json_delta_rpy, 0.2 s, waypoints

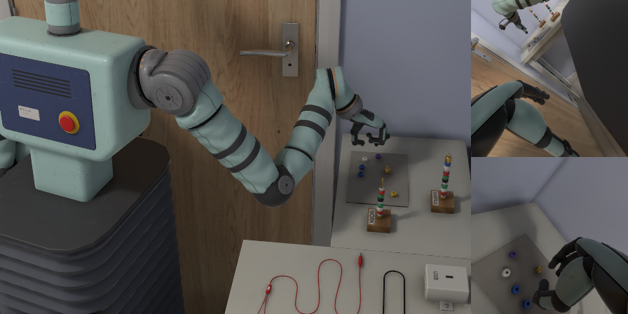R 421 -527 74, 0 0 -100, 35 -94 0, 12, tips 14 22 90, 14 56 92, 5 37 62. L 249 60 81, 0 0 -100, -42 91 0, 81, tips 13 10 103, 18 -89 104, 3 -90 105. Base. Camera -1061 -901 1102, 74 36 -57, 42 -91 -4

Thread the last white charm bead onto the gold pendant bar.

{"right": {"position": {"x": 31.7, "y": 15.9, "z": -31.3}, "rotation": {"roll": 0.0, "pitch": -0.4, "yaw": -7.0}, "grip": 0.15, "thumb": {"thumb_x": 0.1, "thumb_y": -0.2, "thumb_z": 0.0}, "middle": {"middle_x": 0.0, "middle_y": 0.0, "middle_z": -0.4}}, "left": {"position": {"x": -1.1, "y": 0.1, "z": 0.2}, "rotation": {"roll": -0.2, "pitch": -0.2, "yaw": 0.5}, "thumb": {"thumb_x": -0.1, "thumb_y": -0.1, "thumb_z": 0.0}}, "base": {"forward": 0.7, "left": -0.5, "turn_left": 0.0}}
